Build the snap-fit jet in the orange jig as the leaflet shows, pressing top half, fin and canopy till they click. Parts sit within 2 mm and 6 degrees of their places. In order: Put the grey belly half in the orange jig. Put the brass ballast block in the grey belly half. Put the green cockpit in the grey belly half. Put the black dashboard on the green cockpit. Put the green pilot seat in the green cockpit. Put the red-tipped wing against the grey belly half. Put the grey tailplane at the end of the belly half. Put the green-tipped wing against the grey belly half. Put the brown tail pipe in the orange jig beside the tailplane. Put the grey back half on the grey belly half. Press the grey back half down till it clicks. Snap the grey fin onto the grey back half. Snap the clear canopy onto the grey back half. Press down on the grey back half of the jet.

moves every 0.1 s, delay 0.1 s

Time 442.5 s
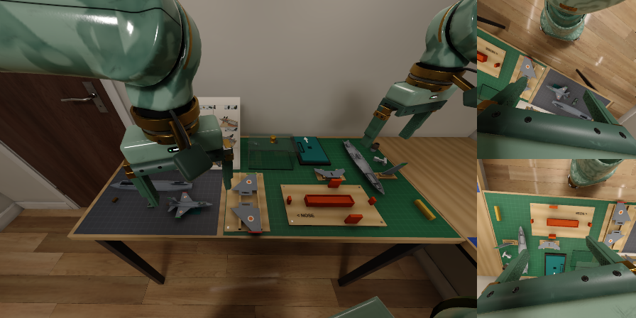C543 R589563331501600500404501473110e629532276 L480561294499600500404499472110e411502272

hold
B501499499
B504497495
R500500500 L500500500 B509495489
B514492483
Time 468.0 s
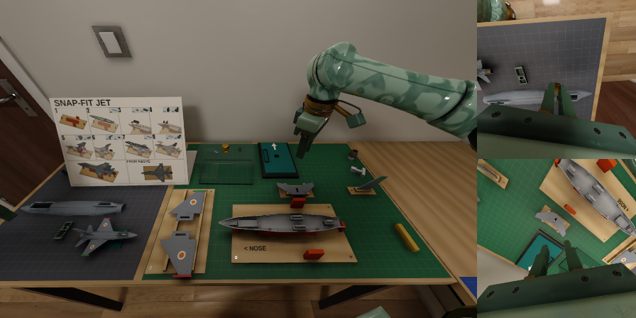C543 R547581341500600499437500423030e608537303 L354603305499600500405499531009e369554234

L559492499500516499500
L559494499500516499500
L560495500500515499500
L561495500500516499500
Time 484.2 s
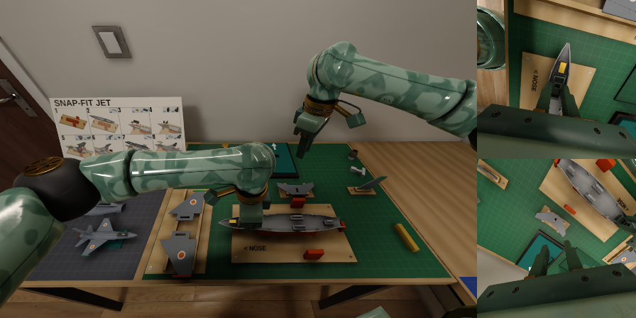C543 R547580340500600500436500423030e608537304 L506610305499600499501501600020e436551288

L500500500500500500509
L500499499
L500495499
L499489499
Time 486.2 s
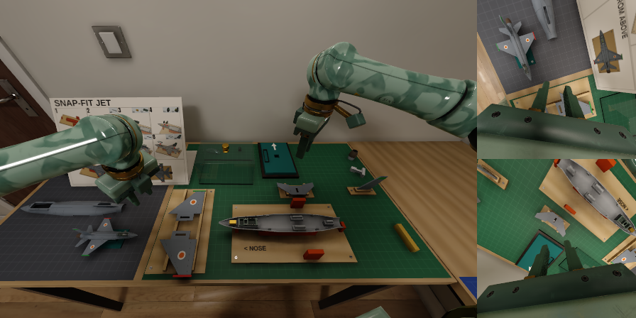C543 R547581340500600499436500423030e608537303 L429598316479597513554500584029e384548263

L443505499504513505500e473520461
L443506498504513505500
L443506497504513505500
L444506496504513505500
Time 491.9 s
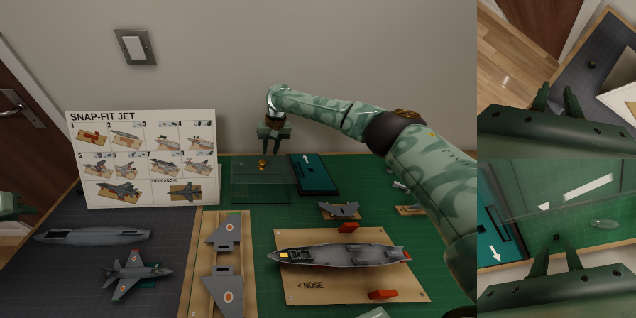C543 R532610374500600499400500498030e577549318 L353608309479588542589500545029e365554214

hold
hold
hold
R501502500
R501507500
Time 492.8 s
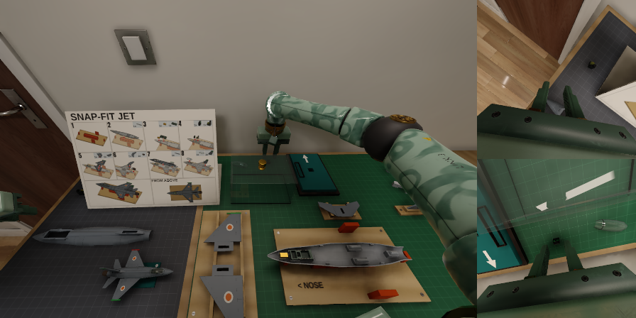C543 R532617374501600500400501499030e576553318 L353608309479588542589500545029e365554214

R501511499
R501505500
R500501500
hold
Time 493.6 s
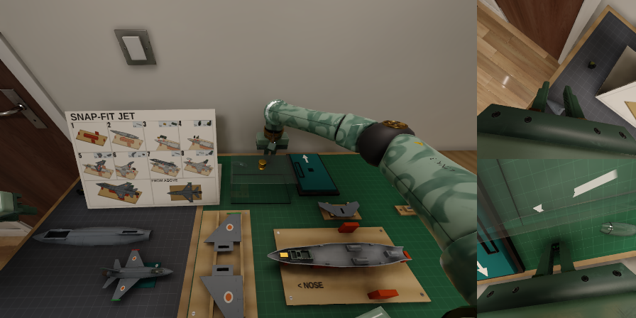C543 R532621374501600500400501499013e576554318 L353608309479588542589500545029e365554214

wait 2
R501494500 L500499498500498500500
R500488500 L501499496500495500500
R500476500 L501499494500494500500
R500467499500499500500 L500499494500494500500
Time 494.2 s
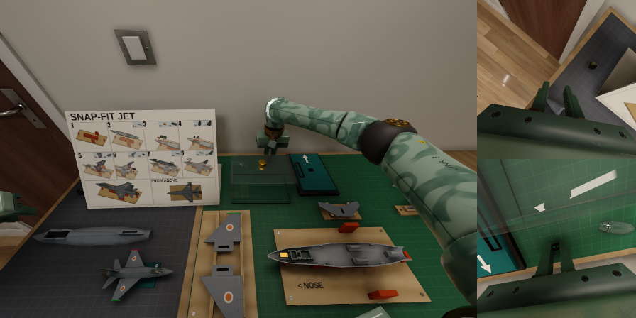C543 R532618374501600500400501499013e576553318 L353608308477588541587500549029e365554214

R500456497500493500500
R500449494500486500500
R500445489500477500500
R500446482500471500500
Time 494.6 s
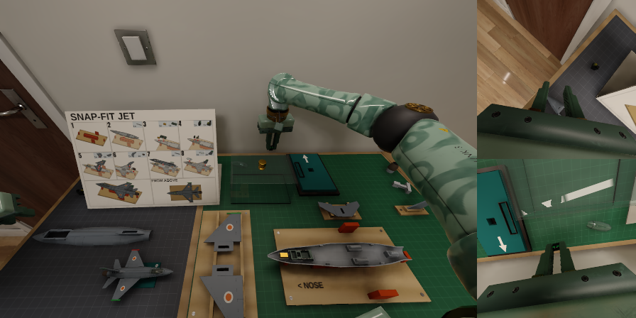C543 R532599373501600501401501485013e579545318 L353608307475588540585500553029e365553213

R501453473499468500500
R501458465499467500500
R501468456499468499500
R500477449499468500500
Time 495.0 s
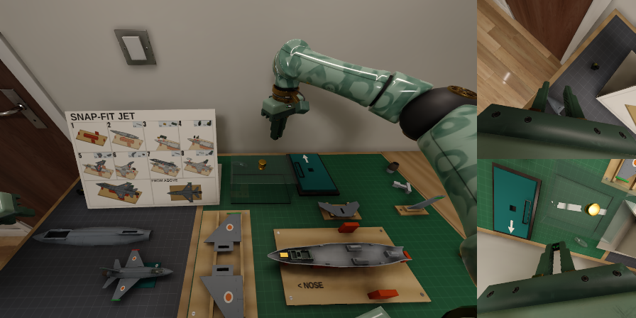C543 R532580361500600501418501443013e586537316 L353608307475588540585500553029e365553213

R500488445499467500500
R501496444499467500500
R501503444499468499500
R500506446499470500500
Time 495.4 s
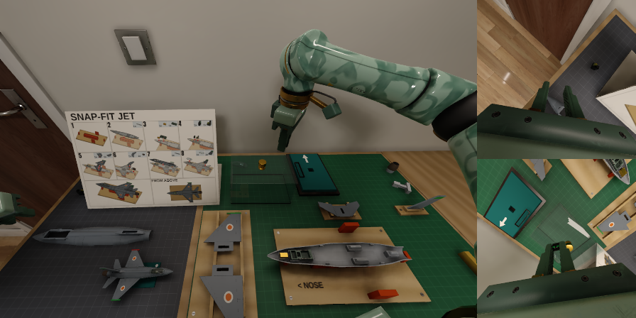C543 R532576339500600502451501413013e596535311 L353608307475588540585500553029e365553213

R500508453499476500500
R500508463498483500500
R500507473498490500500
R500506479499494500500
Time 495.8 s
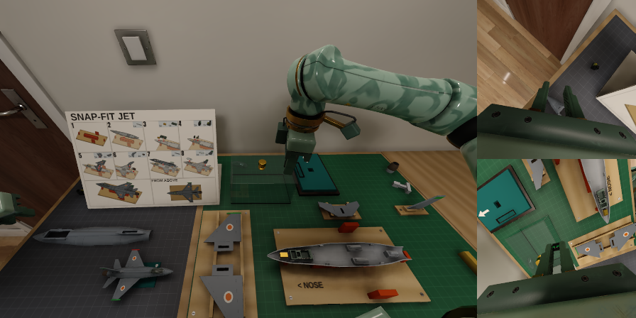C543 R532579321500600500481500402013e602537308 L353608307475588540585500553029e365553213

R500504488
R500501495
hold
hold
B500501499
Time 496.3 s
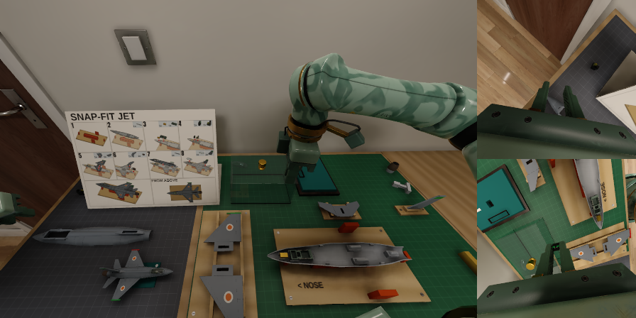C543 R532580317500600500484500401013e602537307 L353608307475588540585500553029e365553213

B496505492
B489513479
B482523465
B478531454
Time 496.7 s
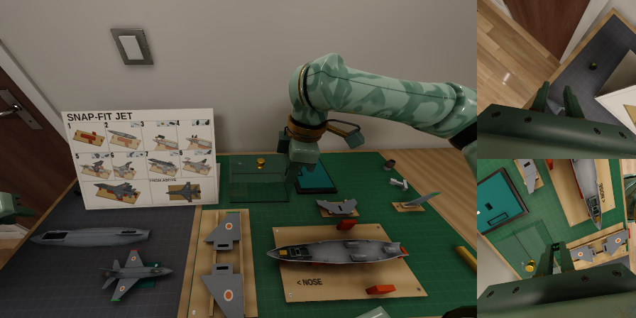C543 R531581317500600499484499401013e603537304 L353608307475588540585500553029e364553213

B475534448
B475534448
B476532452
B481526461
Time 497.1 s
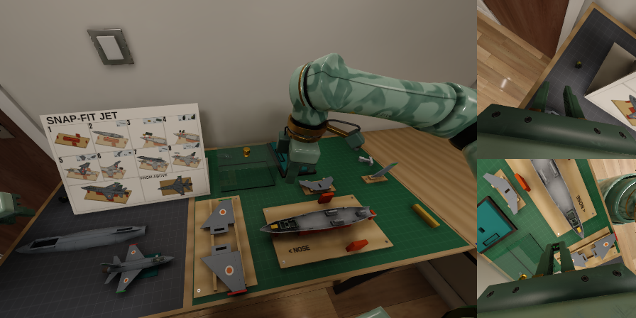C543 R532580317500600500484500401013e602537307 L353608307475588540585500553029e365553213

B487517473
B494508487
hold
hold
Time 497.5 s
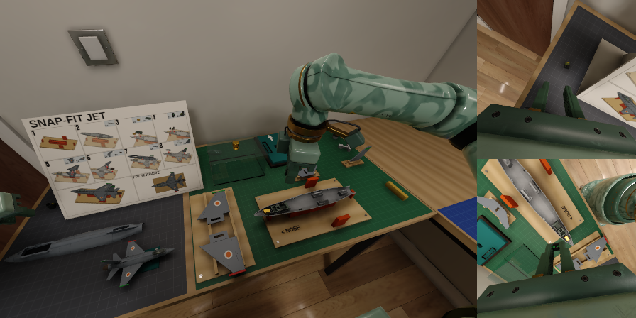C543 R532580317500600500484500401013e603537308 L353608307475588540585500553029e365554214

hold
hold
hold
hold
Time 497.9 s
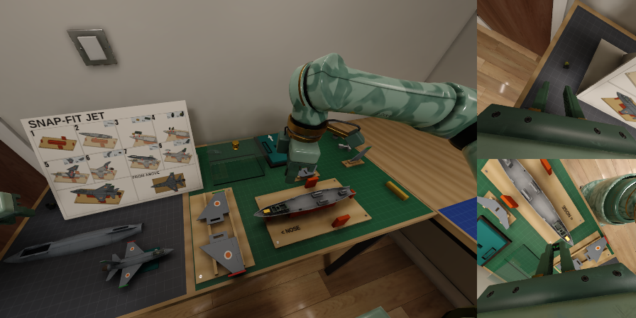C543 R532580317500600500484500401013e602537308 L353608307475588540585500553029e365553213

R498503498500499500500
R495507496500497500500
R492515493500492500500
R490523492500486500500
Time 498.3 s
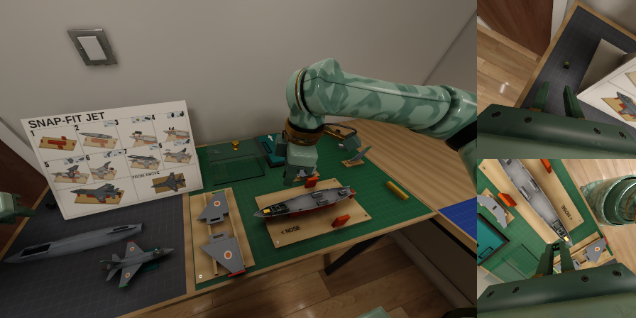C543 R530583316500600500487500401013e602538308 L353608307475588540585500553029e365553213

R490533492500480500500
R491539493500476500500
R494538496501479500500
R497532498501484501500
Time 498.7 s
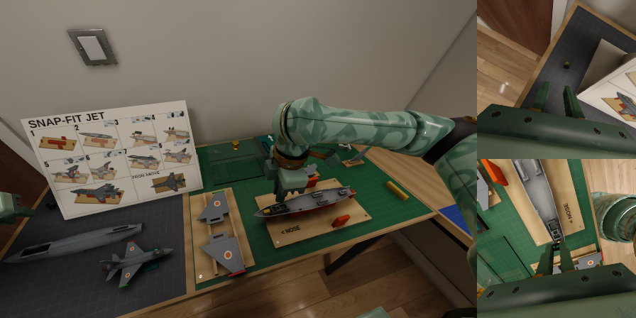C543 R526597313500600499516499401013e598547310 L353608307475588540585500553029e365553213

R499522499501491501500
R501513499500497500500
R501506499
R500502500
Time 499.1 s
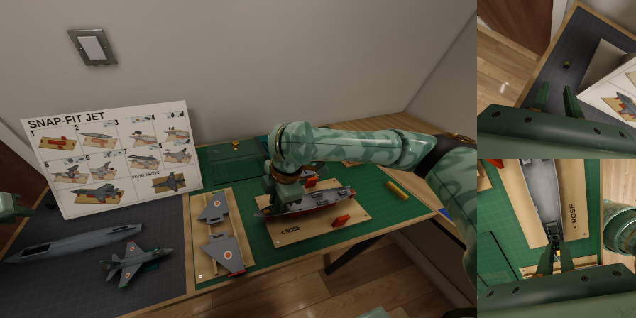C543 R526605313500600500527500404013e598555309 L353608307475588540585500553029e365553213

R500500500
hold
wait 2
R500501500501501500500
R500502500
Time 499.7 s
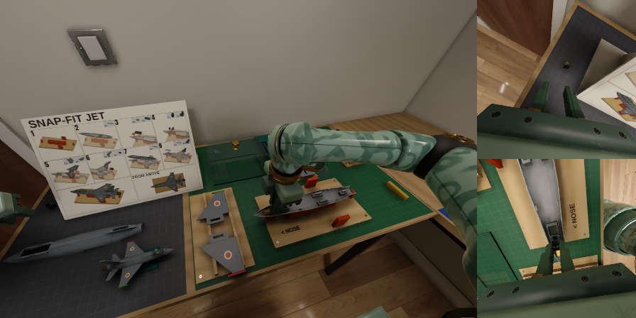C543 R526606313500600500527500404013e598556309 L353608307475588540585500553029e365553213

R500504499
R501504499
R501505500
R500504500
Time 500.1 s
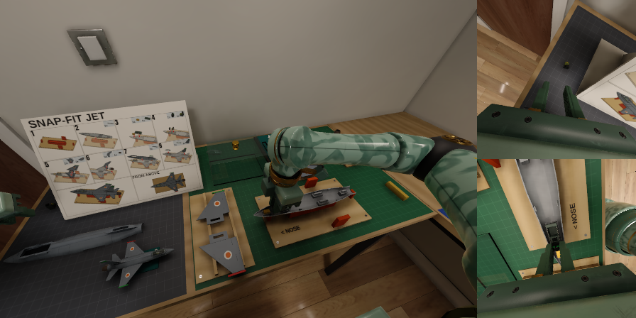C543 R526607313500600501526500403013e598557309 L353608307475588540585500553029e365553213

R500504500
R500503500
R500502500
R500501499
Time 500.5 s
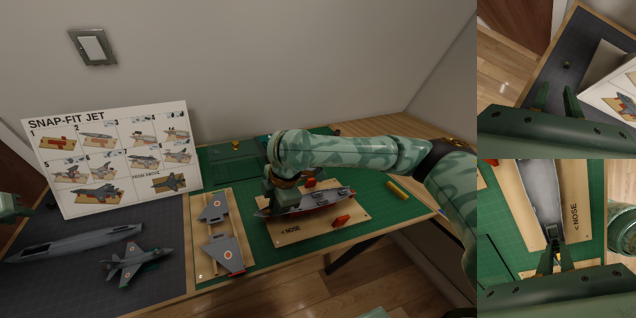C543 R526609313500600501526501403013e598558308 L353608307475588540585500553029e365553213

hold
hold
hold
R500500500500500500510
R500500500500500500508
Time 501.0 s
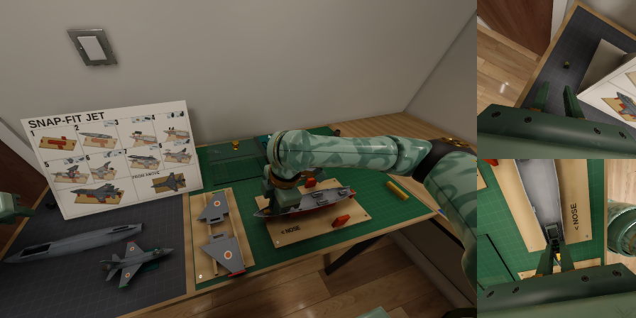C543 R526609313500600501526501403016e598558308 L353608307475588540585500553029e365553213

hold
hold
R500498499 L500499502
R501493499 L499499505
R501486501500500500528 L498499511
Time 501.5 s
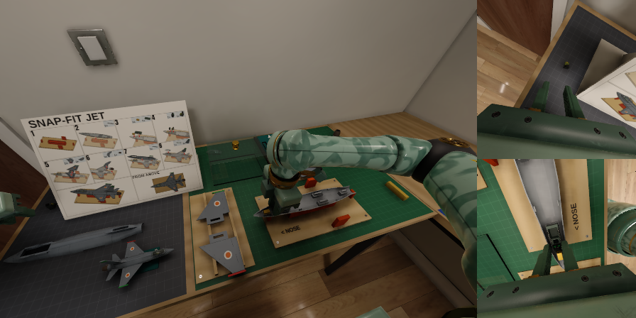C543 R526609313500600501526501403021e598558308 L353608308475588540585500553029e365554214

R500480505 L497499519
R500482515 L497500524
R501489528e497498502 L496503526
R502497538 L497505521
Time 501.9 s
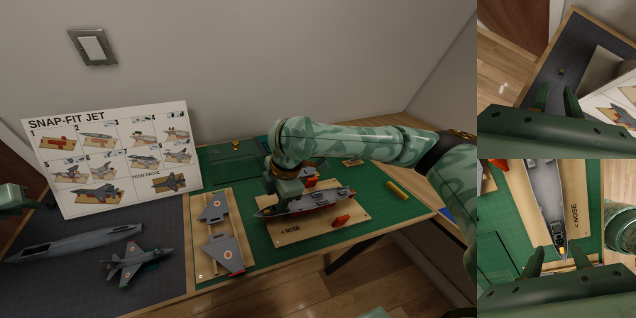C543 R526602316500600501526501403049e598554310 L352608315476589540585500553029e366556221

R502502539 L498506512
R501503533500500500500 L499504504
R501503522 L500502501
R501502513
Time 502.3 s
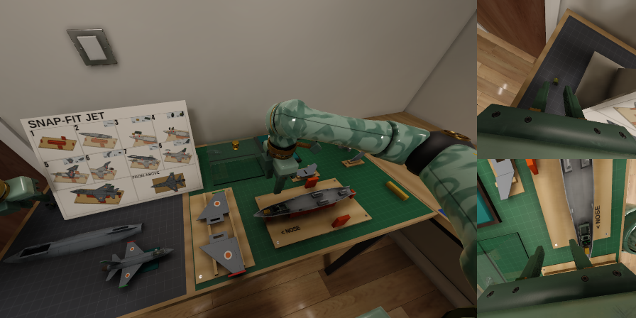C543 R527602331500600500526499403049e595555310 L351610321476589540585500553029e368559226

hold
L500500499
hold
hold
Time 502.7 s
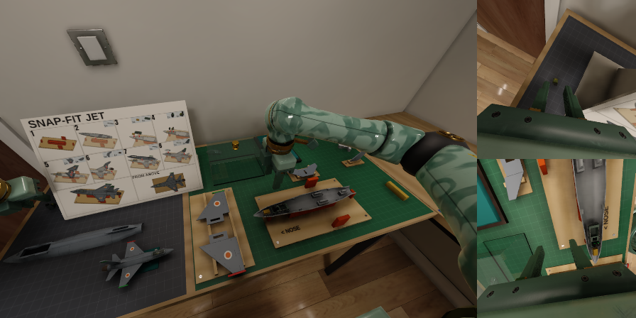C543 R527603334500600500526500403049e595556311 L351611321475588540585500553029e368559227

hold
L499502500500501500500
L498506501
L497511503499500500500
L496516506499500500500
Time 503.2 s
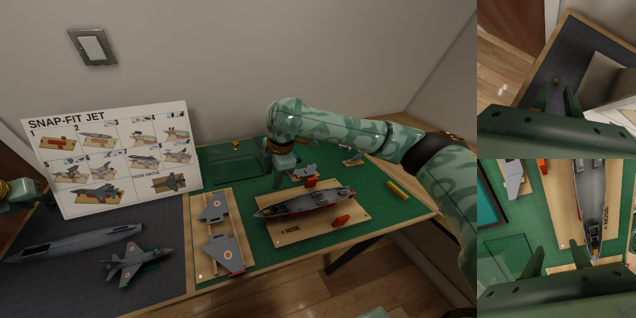C543 R527603334500600500526500403049e595556311 L350613321476588540585500552029e368560228

L496516507
L496514505
L498508503
L499504502
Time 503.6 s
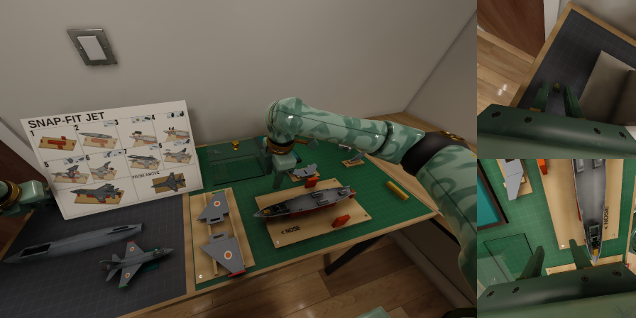C543 R527603334500600500526500403049e595556311 L349619323476589539586501552029e370563230

L500501501
hold
hold
L501500500500500501481
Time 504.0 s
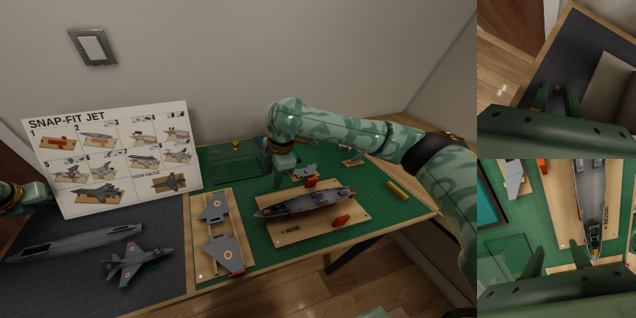C543 R527603334500600500526500403049e595556311 L348620324476589539586500552029e370563231

hold
hold
hold
hold
hold
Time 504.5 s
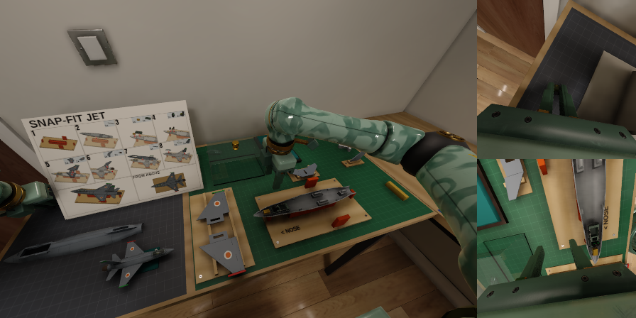C543 R527603334500600500526500403049e595556311 L348620324475589539586501552012e370563231

L500495499
L500489499
L499477500500500500500
L501468499
L505458496499498500500
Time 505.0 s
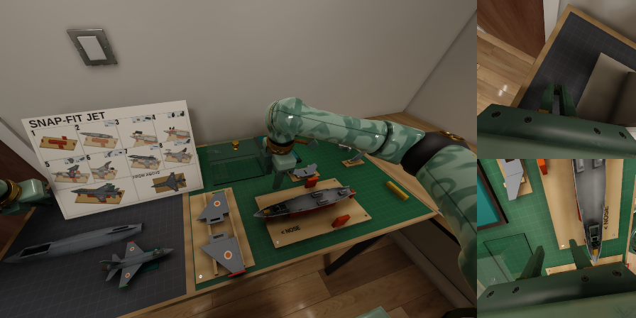C543 R527603334500600500526500403049e595556311 L349615324476589539586501552012e369562231

L510453493498495499500
L521456487497490497500
L532463480496485496500
L542473475495482496500
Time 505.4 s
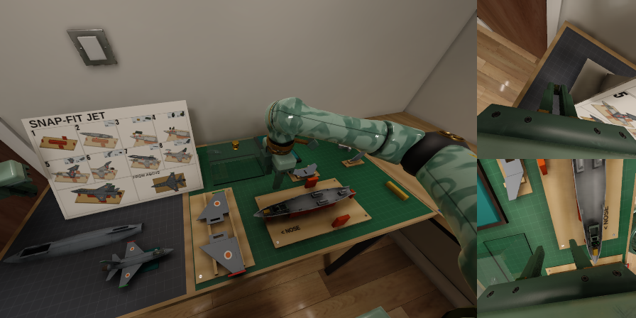C543 R527603334500600500526500403049e595556311 L353598321474590536582500558012e368555230

L546482472495481495500
L548490471495481495500
L549495471495481494500
L552498472495481493500
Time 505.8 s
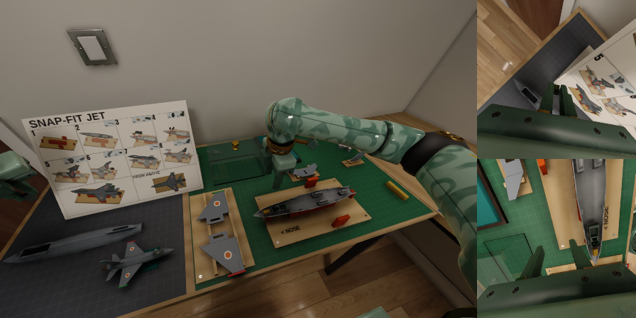C543 R527603334500600500526500403049e595556311 L373589309472593522562500579012e367550230

L552500473495481493500
L554502475496481493500
L555503479496481493500
L556503483497481493500
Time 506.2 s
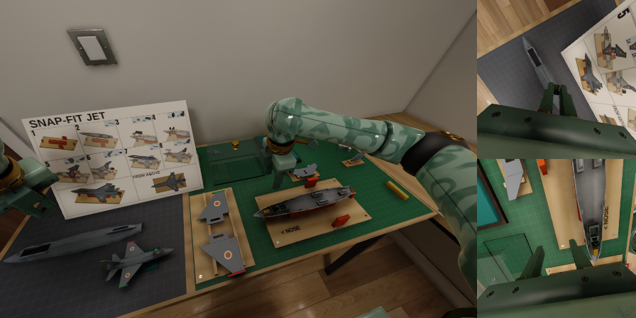C543 R527603334500600500526500403049e595556311 L392589300475596512542500591012e367547233

L557503487497481493500
L559503490498481493500
L559503493498481493500
L559504497499481492500
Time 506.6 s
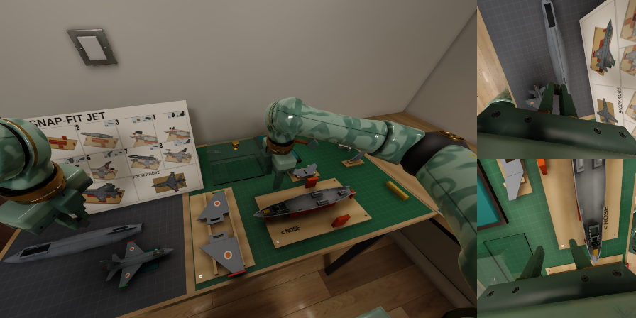C543 R527603334500600500526500403049e595555311 L418590294482598503513500599012e374541248

L559504500499481492500
L559505503500481492500
L558504505500481493500
L558504507501482493500
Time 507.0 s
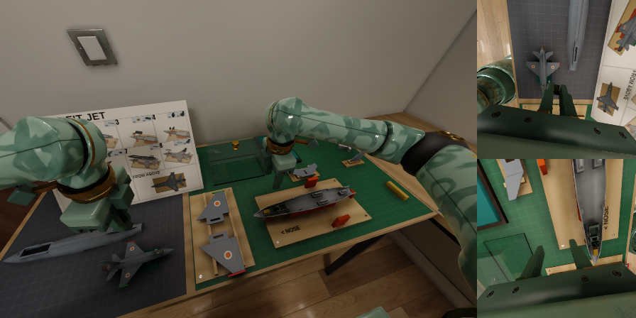C543 R527603334500600500526500403049e595555311 L439591294491600499489500599012e381539259

L555504509501484493500
L546504509501489495500
L536503508501493497500
L527502506501496498500
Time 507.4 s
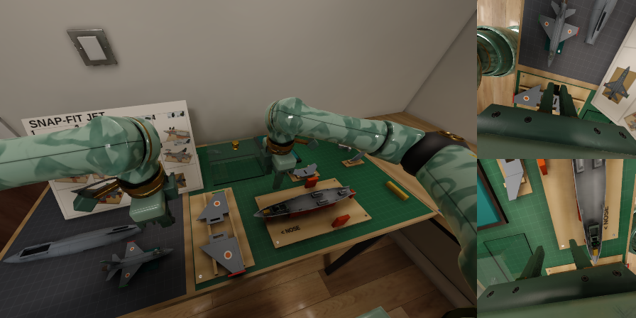C543 R527603334500600500526500403049e594555311 L460593298498600499468500595012e394538272

L520502504
L511501502
hold
L501500500
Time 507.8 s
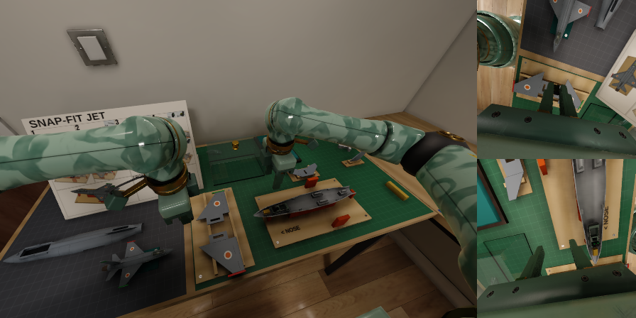C543 R527603334500600500526500403049e594555311 L469594300499600500464500593012e400538277

hold
hold
B500495500
B500486500
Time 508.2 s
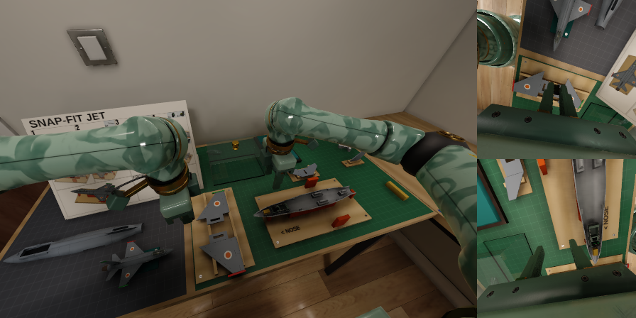C543 R527603334500600500526500403049e595556311 L469594300500600500464500593012e401539277

B500475500
L503499500500500500500 B500466499
B500457499
B500450500
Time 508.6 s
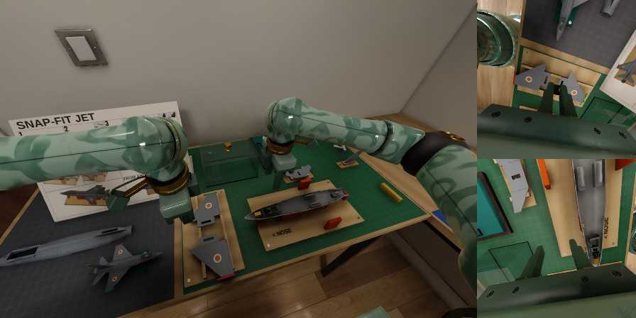C543 R527603334501600500526500403049e595556311 L469594300500600500464500593012e401539277

B500445500
B500442499
B500440499
B500440499
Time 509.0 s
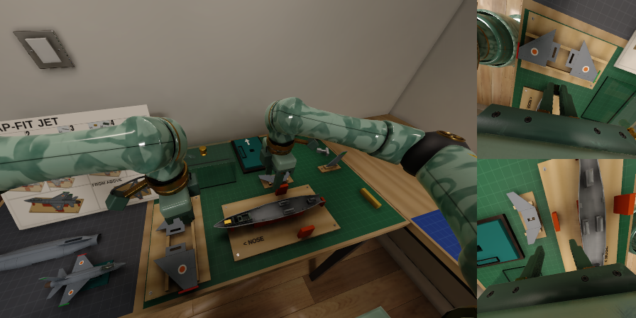C543 R527603334500600500526500403049e598555312 L469594300500600500464500593012e404539277

B500442500
B500445500
B500452499
B500459499
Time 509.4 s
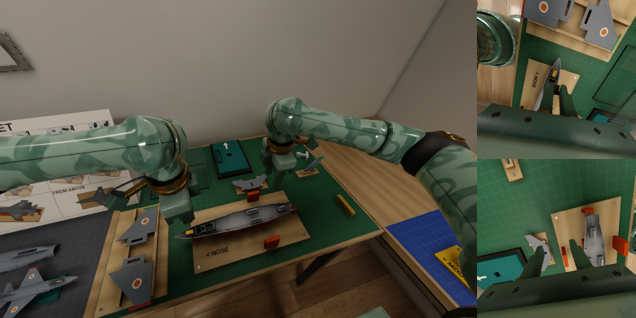C543 R527603334500600500526500403049e594556311 L469594300500600500464500593012e400539276

B500467499
B500476500
B500486500
hold
